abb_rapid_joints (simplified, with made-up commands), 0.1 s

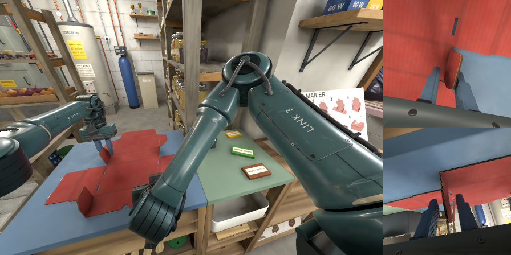R joints 115 3 -120 130 -126 87 -41, 397 -22 40, 76 -7 -64, 10 100 1, 28. L joints 93 5 -102 21 -76 96 -169, 626 170 38, -13 0 -99, 10 100 -1, 24. Torso joints 256. Base. Camera 114 -30 408, 81 -29 -51, -34 -94 0
T_ROB_R: MoveAbsJ [115.4,2.7,-120.2,129.5,-125.7,86.9,-40.7], v10, fine, tool0;
T_ROB_R: g_MoveTo 28.5;
T_ROB_L: MoveAbsJ [93.5,4.6,-102.1,21.4,-75.9,96.3,-169.1], v10, fine, tool0;
T_ROB_L: g_MoveTo 23.9;
Set_torso [256.1];
Set_base [0.0,0.0,0.0];

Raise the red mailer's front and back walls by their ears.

T_ROB_R: MoveAbsJ [115.4,2.5,-120.1,129.2,-125.6,86.9,-40.8], v20, fine, tool0;
T_ROB_R: g_MoveTo 0.5;
T_ROB_L: MoveAbsJ [93.5,4.7,-102.1,21.5,-75.9,96.2,-169.0], v10, fine, tool0;
T_ROB_L: g_MoveTo 0.0;
